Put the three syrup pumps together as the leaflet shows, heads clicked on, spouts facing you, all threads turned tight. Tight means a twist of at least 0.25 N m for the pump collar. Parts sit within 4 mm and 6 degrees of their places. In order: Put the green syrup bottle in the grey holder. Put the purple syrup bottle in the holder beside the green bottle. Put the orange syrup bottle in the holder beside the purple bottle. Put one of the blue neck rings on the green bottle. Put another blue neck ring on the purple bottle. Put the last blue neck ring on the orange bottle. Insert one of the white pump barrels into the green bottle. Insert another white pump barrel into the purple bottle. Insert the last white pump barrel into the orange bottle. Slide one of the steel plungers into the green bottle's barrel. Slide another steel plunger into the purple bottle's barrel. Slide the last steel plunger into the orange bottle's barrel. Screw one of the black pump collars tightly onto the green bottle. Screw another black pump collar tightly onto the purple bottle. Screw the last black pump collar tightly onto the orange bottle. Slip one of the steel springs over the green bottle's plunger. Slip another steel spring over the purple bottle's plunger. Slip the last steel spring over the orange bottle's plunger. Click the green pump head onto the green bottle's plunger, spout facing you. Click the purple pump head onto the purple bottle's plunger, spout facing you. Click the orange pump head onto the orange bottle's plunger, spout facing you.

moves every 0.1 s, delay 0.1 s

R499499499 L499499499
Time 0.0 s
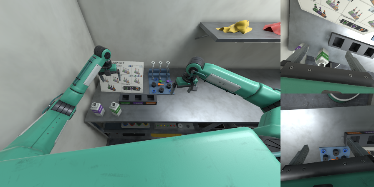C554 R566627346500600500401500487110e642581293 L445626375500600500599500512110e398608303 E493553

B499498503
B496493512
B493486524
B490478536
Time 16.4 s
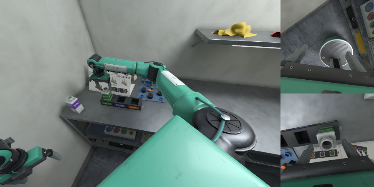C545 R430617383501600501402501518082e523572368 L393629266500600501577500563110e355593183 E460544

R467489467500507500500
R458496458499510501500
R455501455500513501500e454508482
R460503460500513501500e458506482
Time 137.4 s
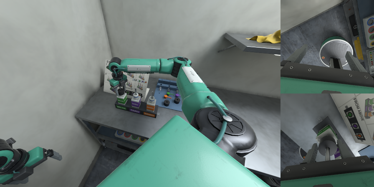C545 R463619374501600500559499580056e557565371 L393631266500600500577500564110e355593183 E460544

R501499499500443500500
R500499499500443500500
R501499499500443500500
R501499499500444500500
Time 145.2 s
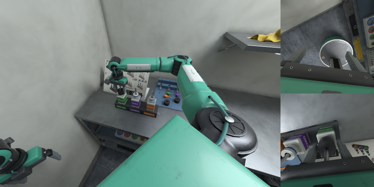C545 R463618374501600500403501523056e556563371 L393629266500600500577500564110e355593183 E460544

R501499499500443500500
R501500499500443500500
R500499499500444500500e498498500
R500499499500445500500 Le500502502
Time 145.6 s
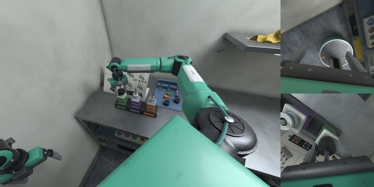C545 R463619374500600500417500444056e557563371 L393630266500600501577500564110e355593183 E460544

R501499499500454500500e497496501
R501500499500467500500
R500497500500482500500
R501499499
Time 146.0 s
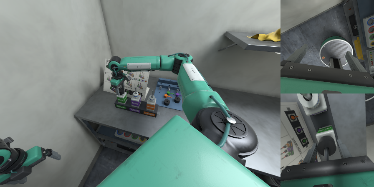C545 R463617374501600500463500407056e557560371 L393628266500600500577500563110e355593183 E460544

hold
R501499499500501500486
hold
hold
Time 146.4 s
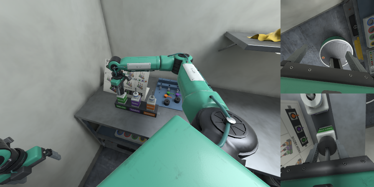C545 R463617374501600500465500406047e556560371 L393628266500600500577500563110e355593183 E460544

hold
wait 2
R501499499500517500500
R501499499501535500500
R501499499501547500500
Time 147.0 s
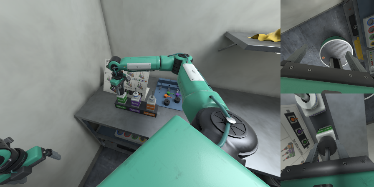C545 R463617374501600500449500414047e557560371 L393629266500600500577500564110e355593183 E460544

R501499499500553500500
R501500499500556500500
R500500499500557500500e499500500
R500500499500557500500
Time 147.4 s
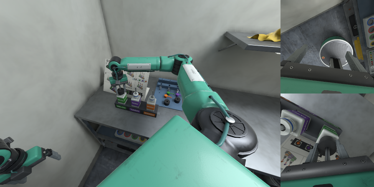C545 R463618374501600500403501474047e557562371 L393629266500600501577500563110e355593183 E460544

R500500499500556500500
R501500499500556500500
R501500499500557500500e498500501
R501500499500557500500
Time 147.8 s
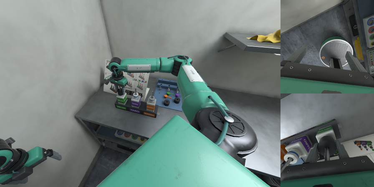C545 R463619374500600500416500554047e557563371 L393630266500600500577500564110e355593183 E460544

R501500499500557500500
R501500499499557500500
R501500499499557500500
R501500498499557500500
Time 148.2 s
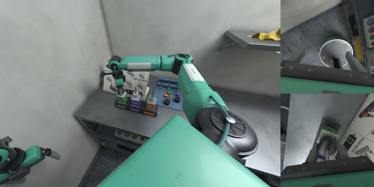C545 R463616375500600500483500598047e557561371 L393627266500600501577500563110e355592184 E460544

R500499498500557500500e497501500
R500499498499557500500
R500499498499557500500
R501500498499556500500e499502500
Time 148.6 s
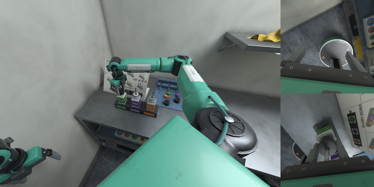C545 R463618374501600500562499579047e557563371 L393629266500600500577500563110e355593183 E460544

R500499499500557500500
R500499499500557501500
R500499499500557501500
R500499500500557501500e500501500
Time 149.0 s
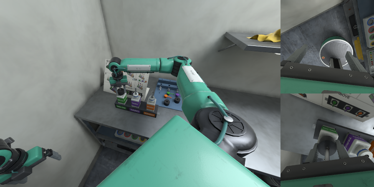C545 R463619374501600500600499508047e556564371 L393629266500600500577500564110e355593183 E460544

R500499500500557500500
R500499499500557500500
R500499499501555500500
R500499499501545501500
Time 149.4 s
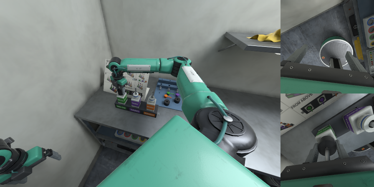C545 R463619374501600500573499432047e556565371 L393629266500600500577500564110e355593183 E460544

R501499499500532501510e500500500
R501499499500518500509
hold
R500499499500501500500
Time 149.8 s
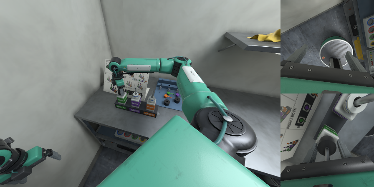C545 R463619374501600500540499408056e557565371 L393629266500600500577500564110e355593183 E460544

R500499500500497501500
R501499499500483500500
R501500499500467500500
R501499499500454500500
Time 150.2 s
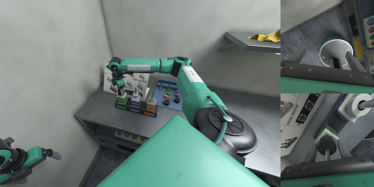C545 R463619374501600500555499416056e556565371 L393629266500600500577500564110e355593183 E460544

R501499499500448500500
R501499499500445500500e498495501
R500499499500444501500
R500498499500445501500
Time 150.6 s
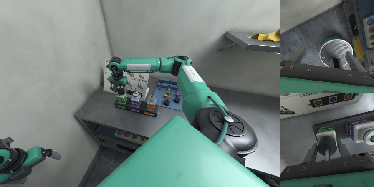C545 R463618374501600500597499478056e556563371 L393628266500600500577500563110e355592183 E460544

R501499499500445500500
R501500499500444500500
R501499500500444500500
R500499500500445501500e499498500
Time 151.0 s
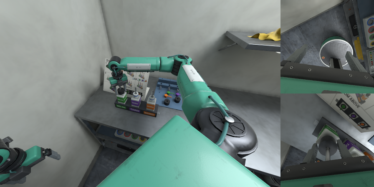C545 R463617374501600500583499556056e556563371 L393628266500600501577500563110e355592184 E460544

R500499499500445501500
R501499499500444500500
R501500499500444500500
R501499499500444500500e499498500
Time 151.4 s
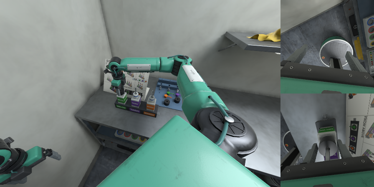C545 R463618374501600500517500599056e556563371 L393629266500600500577500563110e355593183 E460544

R501499499500444500500
R501499499500445500500
R501500499500445500500
R500499499500444500500
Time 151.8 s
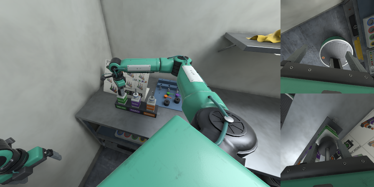C545 R463619374501600500440501580056e556563371 L393630266500600500577500564110e355593183 E460544

R500499499500447500500e497496501
R500499499500456500500
R501498499500468500500
R501498499500482500500
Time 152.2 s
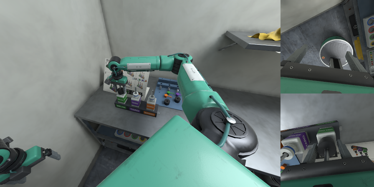C545 R463617374501600500402501522056e556560371 L393628266500600501577500563110e355593183 E460544

hold
hold
R501499500500500500486
hold
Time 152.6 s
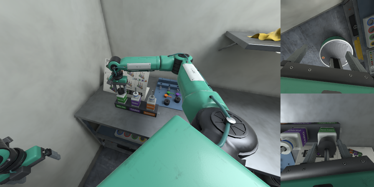C545 R463617374501600500401501512056e556560371 L393628266500600501577500564110e355592183 E460544

hold
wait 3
R500499499500517500500
R500499499500535500500
R501499499500546500500
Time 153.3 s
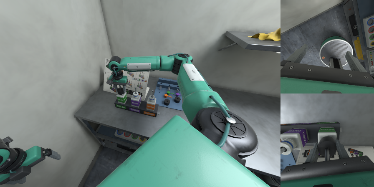C545 R463617374501600500402501521047e557560371 L393628266500600500577500563110e355592184 E460544

R501499499500551500500
R501499499500554500500
R501499499500555500500e498500500
R501499499500555500500
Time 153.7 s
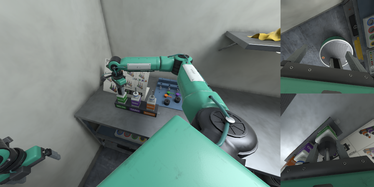C545 R463617374501600500440500580047e557562371 L393628266500600500577500563110e355592183 E460544

R501499498500554500500
R500499498500554500500
R500499499500555500500e499501500
R500499499499555500500
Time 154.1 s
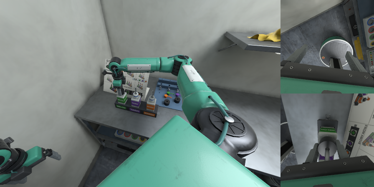C545 R463618374501600501516499599047e557563371 L393629266500600500577500563110e355593183 E460544

R501499498500553501500
R501499498500543500500
R500499498500532500504
R500499499499525500500e497497501
